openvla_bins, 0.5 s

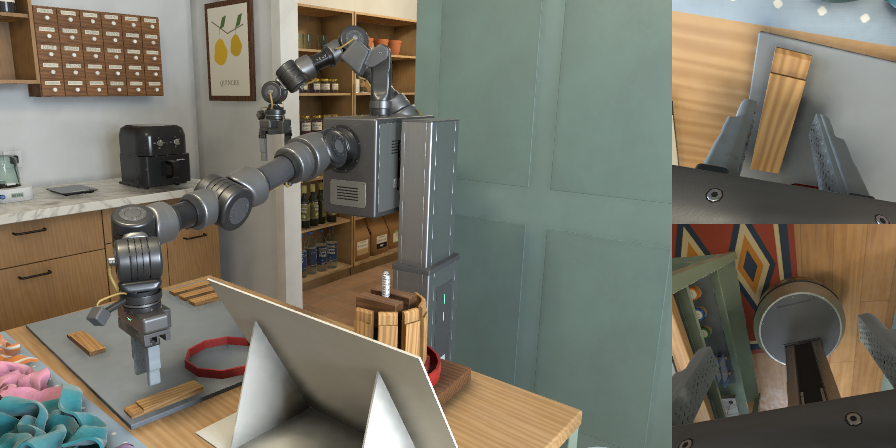R -201 -231 1940, 0 97 22, 57 -18 80, 110. L -335 262 1022, 0 98 22, -67 -16 73, 43. Base. Camera 563, 0 -97 -22

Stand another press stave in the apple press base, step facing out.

128 128 128 128 128 128 255 127 159 133 129 128 128 99 128 128 128
